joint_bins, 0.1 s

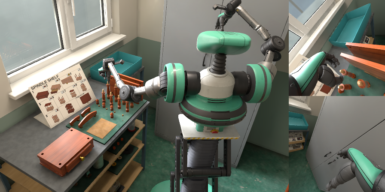R joints 113 37 -74 79 -103 94 -140, 556 -169 570, 0 0 -100, 100 0 0, 96, tips 15 -12 123, 21 106 124, 4 106 125, -13 107 122, -28 104 102. L joints 36 41 6 61 29 -66 0, 561 585 183, 0 1 -100, -92 -40 0, 37, tips 15 -21 125, 23 -73 125, 6 -73 126, -10 -40 66, -22 -39 60. Torso joints 367. Base. Camera -993 400 1112, 82 -5 -57, -4 -100 3

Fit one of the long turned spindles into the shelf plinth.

128 128 128 128 128 128 128 255 128 128 128 128 128 128 128 128 128 128 128 128 128 128 128 127 128 128 128 128 129 128 99 128 128 128 128 128 128 128 128 128 128 128 128 128 128 128 128 128 128 128
